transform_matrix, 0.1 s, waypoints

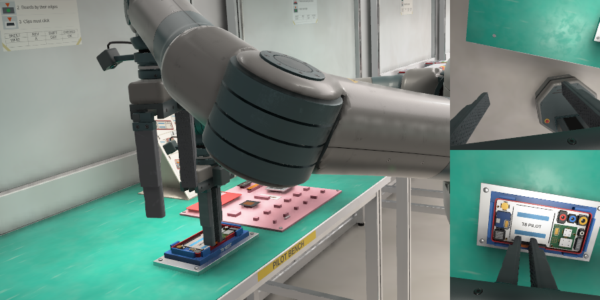R 591 -28 38, 0 0 -100, -33 -94 0, 15. L 529 322 246, 0 0 -100, 0 -100 0, 128. Camera 233 1052 476, 27 -94 -22, -96 -26 -7
right matrix: 0.945 -0.328 -0.001 0.591 -0.328 -0.945 0.003 -0.028 -0.002 -0.003 -1.000 0.038; gripper: 0.015
left matrix: 1.000 0.000 -0.002 0.529 0.000 -1.000 0.000 0.322 -0.002 0.000 -1.000 0.246; gripper: 0.128

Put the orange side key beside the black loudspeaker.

right matrix: 0.941 -0.338 0.002 0.592 -0.338 -0.941 0.004 -0.029 0.001 -0.004 -1.000 0.038; gripper: 0.025
left matrix: 1.000 0.000 -0.001 0.529 0.000 -1.000 0.001 0.322 -0.001 -0.001 -1.000 0.246
